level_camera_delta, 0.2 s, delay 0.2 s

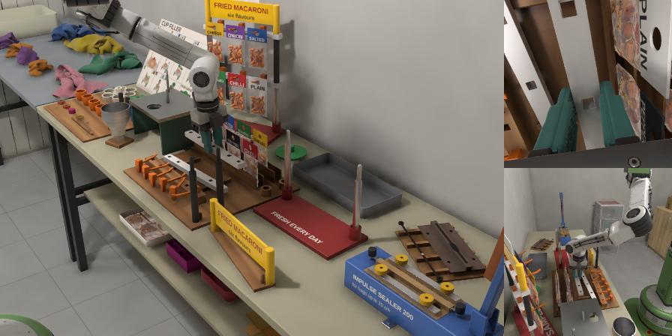R -128 786 1665, 7 100 5, 80 -9 59, 26. Base. Camera 882, -1 46 89, 100 2 0

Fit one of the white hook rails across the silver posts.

R548424455499500501474
